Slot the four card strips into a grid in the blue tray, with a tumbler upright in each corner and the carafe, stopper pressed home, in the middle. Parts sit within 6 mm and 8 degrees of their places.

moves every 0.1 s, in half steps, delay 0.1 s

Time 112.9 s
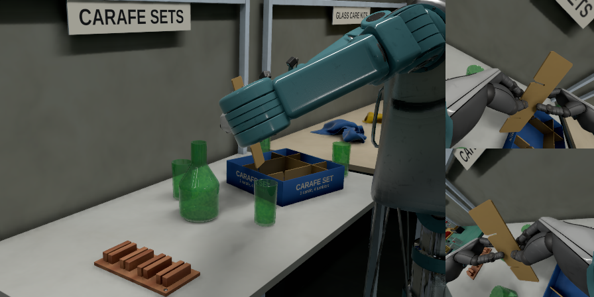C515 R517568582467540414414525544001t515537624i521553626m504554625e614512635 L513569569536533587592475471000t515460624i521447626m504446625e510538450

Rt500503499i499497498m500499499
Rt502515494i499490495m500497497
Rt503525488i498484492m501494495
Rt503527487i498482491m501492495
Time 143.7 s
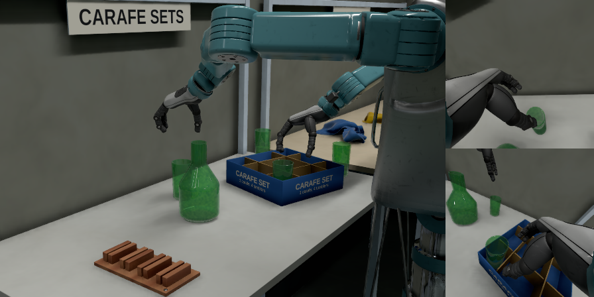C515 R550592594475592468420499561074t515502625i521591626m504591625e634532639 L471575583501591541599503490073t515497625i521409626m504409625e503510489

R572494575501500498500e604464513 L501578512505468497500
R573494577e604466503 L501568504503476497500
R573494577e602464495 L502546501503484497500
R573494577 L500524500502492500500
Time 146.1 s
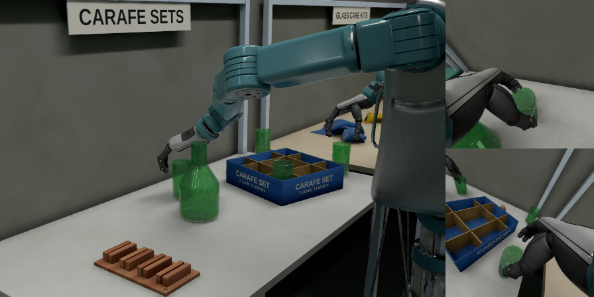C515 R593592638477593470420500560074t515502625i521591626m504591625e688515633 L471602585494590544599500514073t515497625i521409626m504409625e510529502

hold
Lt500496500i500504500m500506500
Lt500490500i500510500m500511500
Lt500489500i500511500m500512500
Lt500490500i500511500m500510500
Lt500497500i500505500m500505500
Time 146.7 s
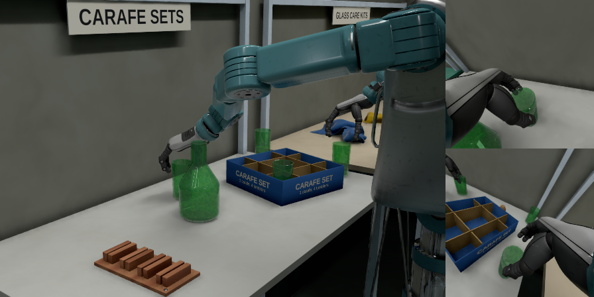C515 R593592638477593470420500560074t515502625i521591626m504591625e688515633 L471602585494590544599500514057t515490625i521418626m504418625e510529502

Lt500500499i500501500m499500500
Lt500493499i500503499m500501499
Lt501486499i500507499m500503499
L500488502t501484499i500509499m500505499e498486499
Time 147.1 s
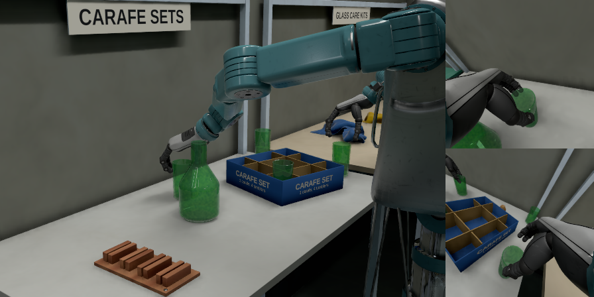C515 R593592638477593470420500560074t515502625i521591626m504591625e688515633 L471602585494590544599500514052t515488624i521421625m504421625e510529502

L503466503500504500500t501483498i499511499m500507499e491472496
L521450518500506500500i499512499m500508499
L550446535500510500500
L573448554500512500500i500512498
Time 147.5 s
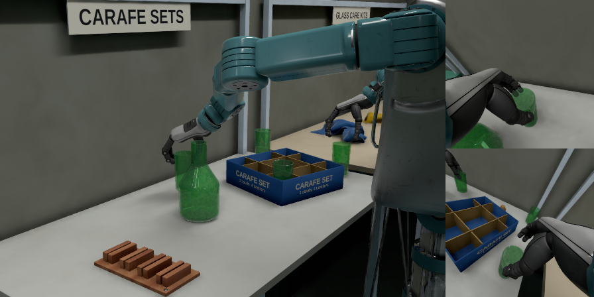C515 R593592638478593470420500560074t515502625i521591626m504591625e688515633 L474595588495590544599500511050t515486624i521421626m504421625e509524502

R500500502 L581452560500512500500e516474539
L583456562500512498500e522474546
L583454562500512500500e524476548
L583454560500512500500e529480549
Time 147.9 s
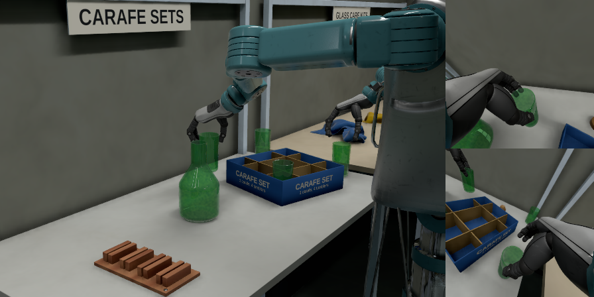C515 R593592638478593470420500560074t515502625i521591626m504591625e688515633 L493583603499590544600500501050t515487624i521422625m504422625e513518512

L583454560500512500500e532482548
L578466559500512500500e537488551
L573490554500512500500e538500546
L553514540500512500500e531512534
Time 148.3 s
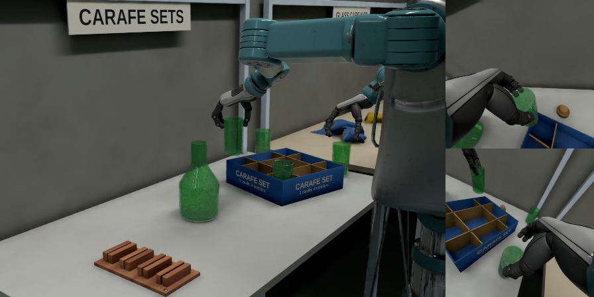C515 R593592638478593470420500560074t515502625i521591626m504591625e688515633 L510577615503590544600500492050t515487624i521422625m504422625e520516522

L528532520502510500500e516520517
L507532504
hold
hold
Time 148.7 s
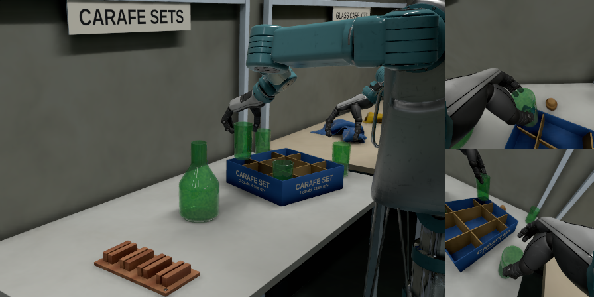C515 R593592638478593470420500560074t515502625i521591626m504591625e688515633 L514582618505590544599500488050t515487624i521423625m504422625e523519525

hold
L498508500496500499500
L496520501494502499500e508520506
L500530502496502499500e509536502
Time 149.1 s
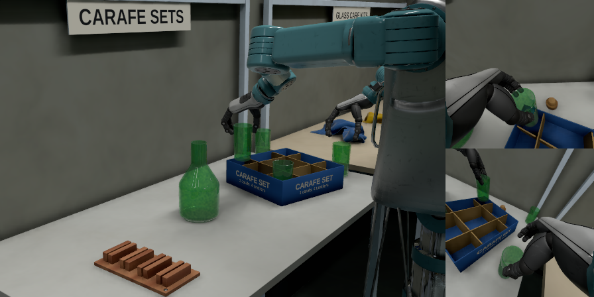C515 R593592638477593470420500560074t515502625i521591626m504591625e688515633 L513583618506590543599500488050t515487624i521423625m504422625e523519525

L500538500e508544500
L500546498e510548500
L500552498e514554499
L500552500e518550500
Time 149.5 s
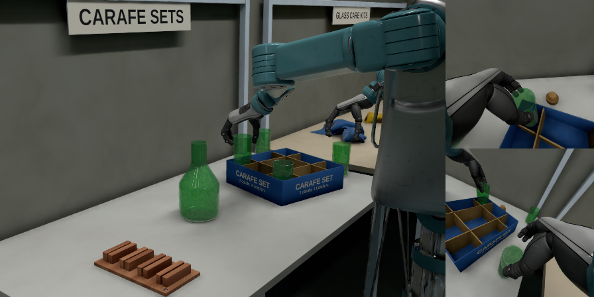C515 R593592638478593470420500560074t515502625i521591626m504591625e688515633 L513594618506591541599499487050t515487624i521423625m504422625e526531525

L500546500e518544500
L502530500e514532499
L500518500e510520500
L500506500e504512501
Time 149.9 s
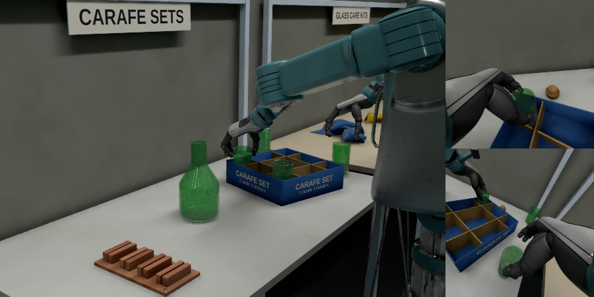C515 R593592638477593470420500560074t515502625i521591626m504591625e688515633 L513601618506591541599499487050t515487624i521423625m504422625e529537524

Le500506500
hold
hold
R500512500 L500504500t501491499i499505499m500503499
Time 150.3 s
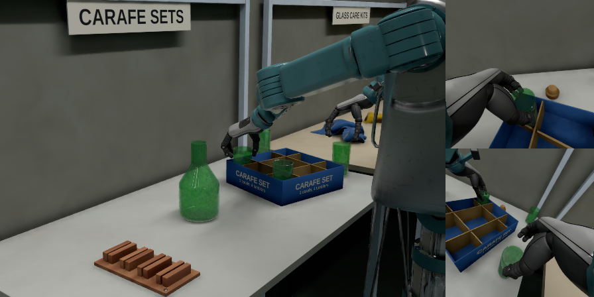C515 R593592638477593470420500560074t515502625i521591626m504591625e688515633 L514601618506591542599499487050t515487624i522423625m504422625e529538524

R500526498 Lt500499500i500500501m500501500
R500536498 Lt500501500i500499500m500499500
R500536500 Lt500501500i500498500m500498500
R500532502 Lt500502500i500498500m500497500
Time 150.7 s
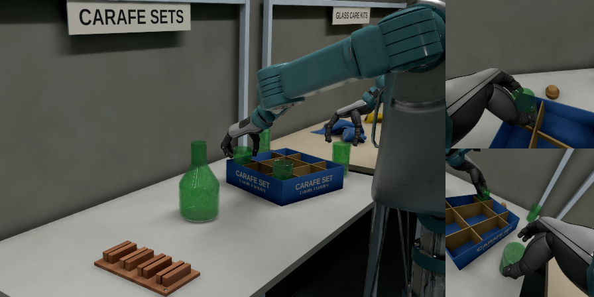C515 R593597638478593470420500560074t515502625i521591626m504591625e686516634 L513601618506591542599499487053t515489624i522421626m504421625e529538524

R499526502 Lt500502500i500497500m500497500
R498514500 Lt500508500i500491500m500491500
R500504500 Lt500508500i500489500m500489500
Lm500491500
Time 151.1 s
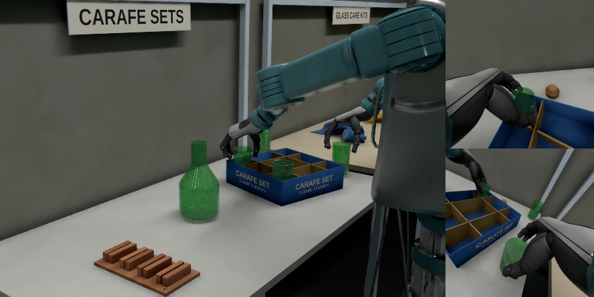C515 R593602638477593470420500560074t515502625i521591626m504591625e683518635 L514601618506591542599499487063t515494625i522415626m504415625e529539524

hold
Rt500502500i500498500m500497500
Rt500508500i500493500m500492500
Rt500511500i500489500m500488500
Rt500511500i500489500m500488500
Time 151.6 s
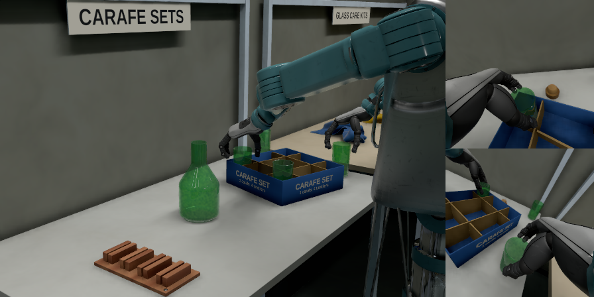C515 R593602638478593470420500560065t515506625i521587626m504586625e684518635 L514601618506591542599499487074t515498624i522409626m504409625e529539524

Rt500509500i500495500m500495500
Rt500503500i500495500m500496500
Rt500503499i500497499m500498499
Rt501509499i499493499m501496499
R500498500t501515498i499491499m501495499 L500496498
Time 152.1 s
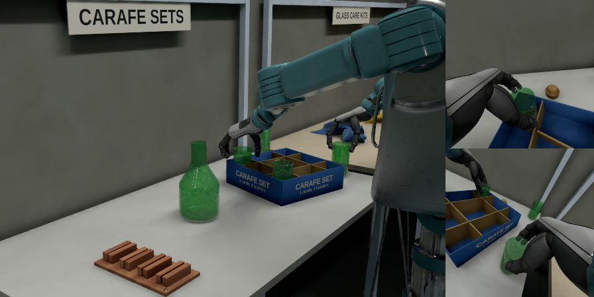C515 R593602638477593470420500560052t515512625i521579626m504579626e684518635 L514601618506591542599499487075t515498624i522409626m504409625e529539524

R500482500500496500500i499492499 L500480498
R498460499500494500500t501517498i500490499m500492499 L497460495e485494489
R491438488500490502500 L487446472498500500500e463490468
R483426473500486502500 L474444447e441484447
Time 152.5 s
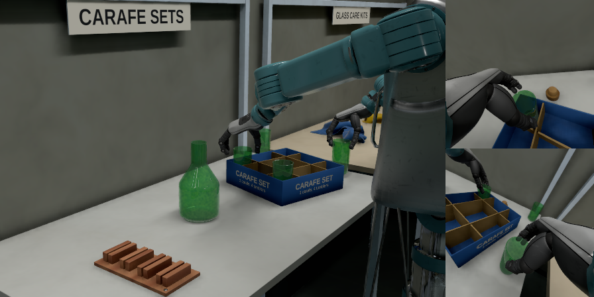C515 R593598638478593470419500559050t515514624i521578625m504579625e685516635 L513597618506591542599499487075t515498624i522409626m504409625e527538523

R474428453500484500500 L463450427e433480428
R464436437500484498500 L458458415e434480417
R458442432500486500500 L457462410e441478412
R458446430500486500500 L459464409e449478410
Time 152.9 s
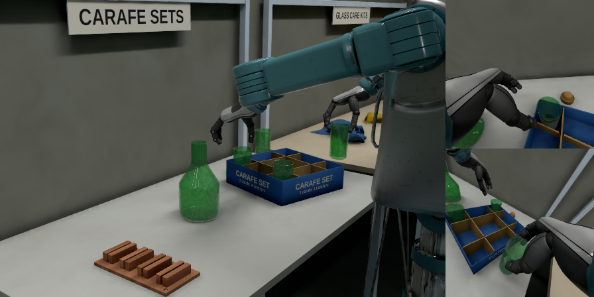C515 R588583629481593468413500550049t515513624i521577625m504578626e686514634 L507586603506591541599500487075t515498624i522409626m504409625e515534509

R457448426500484500500e458488521 L457462410e457476410
R457462428498482500500e448488523 L457464410e465476408
R466500445498482500500 L457464410e473476408
R476540463500482500500 L458464412498500500500e479474408
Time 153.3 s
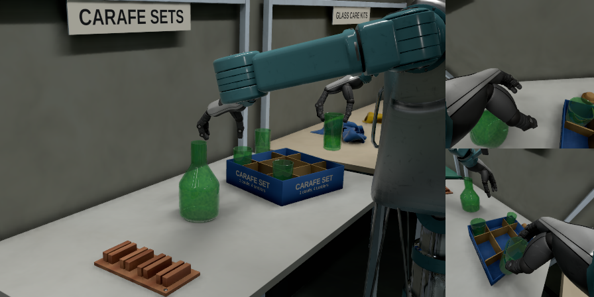C515 R578573612486593465407500538049t515513624i521577625m504578626e675512639 L497577581506591541599500487075t515498624i522409626m504409625e504528484

R487550481500486500500 L458462412e485472407
R496540493500492500500 L458462412e492470409
R500522500500496500500 L460464415
L465472424
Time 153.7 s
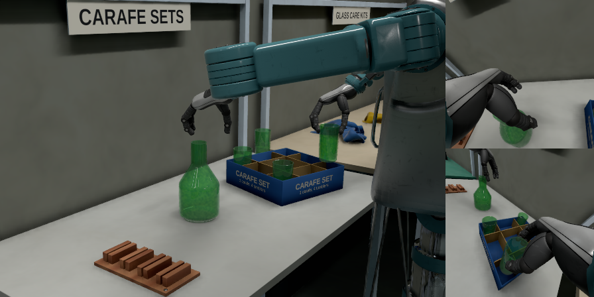C515 R576582608489593464404500530049t515513624i521577625m504578626e670515641 L488569562505591541599500487075t515498624i522409626m504409625e502522464

L475494449
L487514472
L495516489
hold
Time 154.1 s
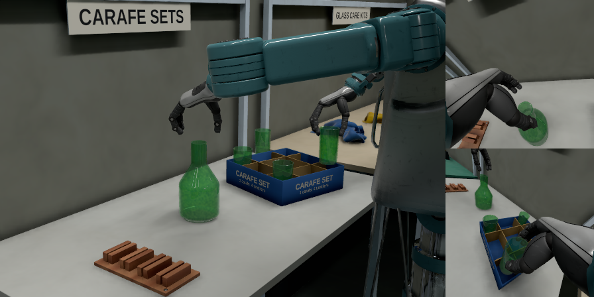C515 R576582609489593464404500529049t515513624i521577625m504578626e670515641 L483569552506591540599500487075t515498624i522409626m504409625e504522456

hold
hold
R500508500502500501500
R500518500504502501500
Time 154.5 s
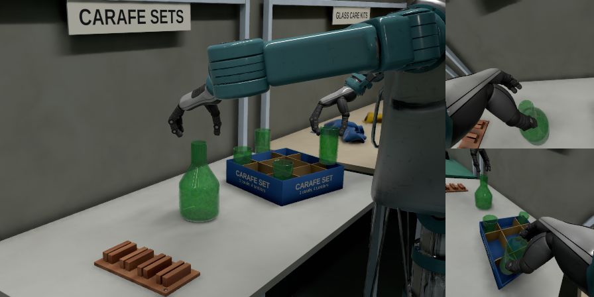C515 R576583609489593465404500529049t515513624i521577625m504578626e670515641 L483569552506591540599500487075t515498624i522409626m504409625e504522456

R500530498
R500538498502500500500
R500546500
R500552500
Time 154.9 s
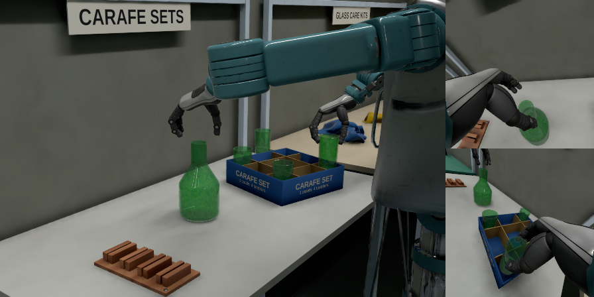C515 R576591608489594466404499530049t515513624i521577625m504578626e668519641 L483569552505591540599500487075t515498624i522409626m504409625e504522456

R500550500
R500542500
R500528500
R500516500
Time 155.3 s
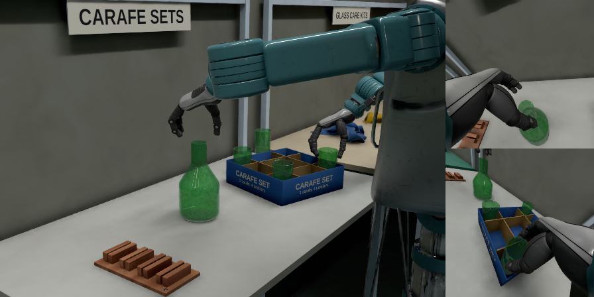C515 R576600608489594466404499529049t515513624i521577625m504578626e665523641 L483569552505591540599500487075t515498624i522409626m504409625e504522456

hold
R500502500
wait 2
Rt500513499i500493499m500495499
Rt500504500i500498500m500498500
Rt500499500i500501500m500501500
Rt500499500
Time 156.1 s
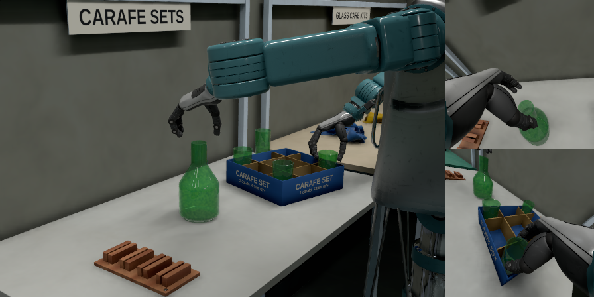C515 R576601608489594466404499530051t516512624i522578626m504579626e665524641 L483569552505591540599500487075t515498624i522409626m504409625e504522456

Rt500498500i500502500m500502500
Rt500498500i500502500m500503500
Rt500495500i500507500m500507500
Rt500490500i500511500m500511500
Rt500493500
Ri499506500
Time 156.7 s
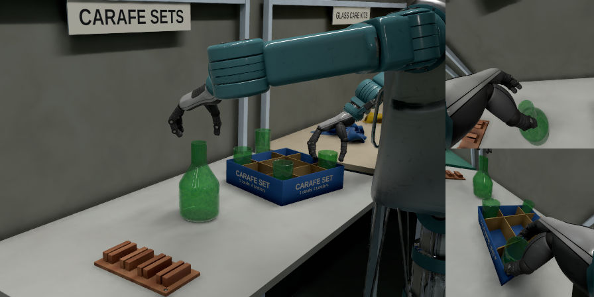C515 R576601608489594467404499530064t516507625i522585626m504586626e665524641 L483569552505591540599500487075t515498624i522409626m504409625e504522456

hold
hold
R500496500500502500500
R500478500500508500500
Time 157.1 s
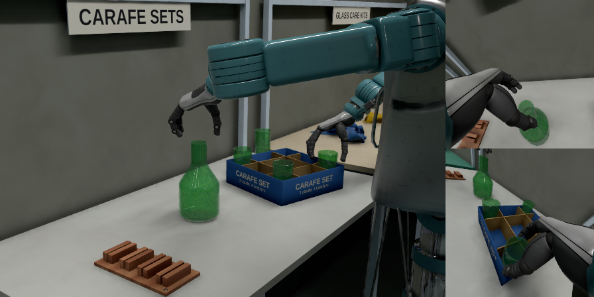C515 R576601608489594467405499530074t516502624i521591626m504591626e665524641 L483569552505591540599500487075t515498624i522409626m504409625e504522456

R501458504499514502500
R494440516499524502500e518476500
R484438535499532502500
R469458559497534503500
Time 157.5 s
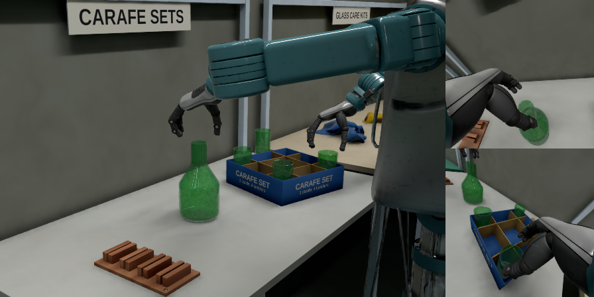C515 R574590612482593468411498545074t516502624i521591626m504591626e668520641 L483569552505591540599500487075t515498624i522409626m504409625e504522456

R459482582497534503500
R451496594497536503500
R450500597499536502500
R452502596499534502500
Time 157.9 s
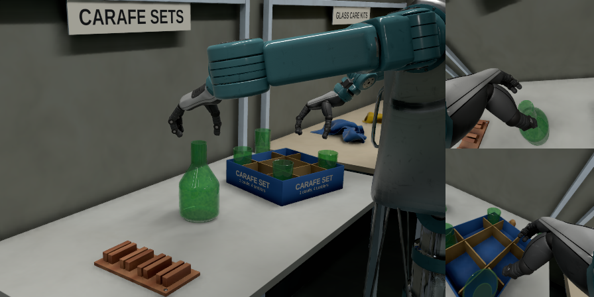C515 R564587631472592472426498567074t516502624i521591626m504591626e663520642 L483569552505591540599500487075t515498624i522409626m504409625e504522456

R451500594499534502500e456502507
R451500594499534502500e450502506
R449500595499534504500e450504504
R451502594499536504500
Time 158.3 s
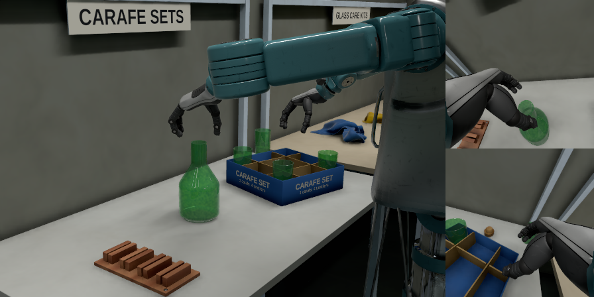C515 R553588652464591478444499583074t516502624i521591626m504591626e653521643 L483569552505591540599500487075t515498624i522409626m504409625e504522456

R452500596499536502500
R451500594499534502500
R449500595499534502500
R452504590499534502500
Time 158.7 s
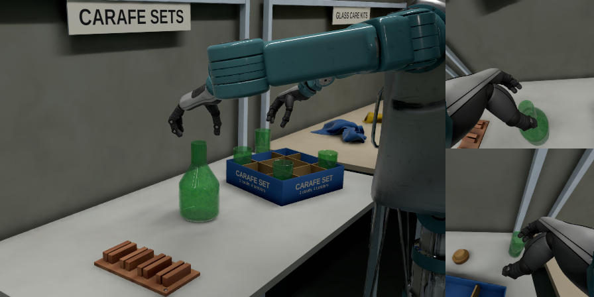C515 R543587670459590485464499593074t516502624i521591626m504591626e643523642 L483569552505591540599500487075t515498624i522409626m504409625e504522456

R458506580500532502500e419510481
R472518552500524502500e438510482
R485524524500516502500
R496520507500510500500
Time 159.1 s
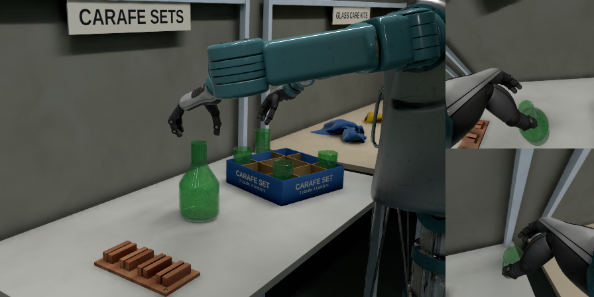C515 R535590684455589492484500599074t516502624i521591626m504591626e627525639 L483569552505591540599500487075t515498624i522409626m504409625e504521456

hold
R500502500
hold
R500502500 Lt500497500i500502500m500503500
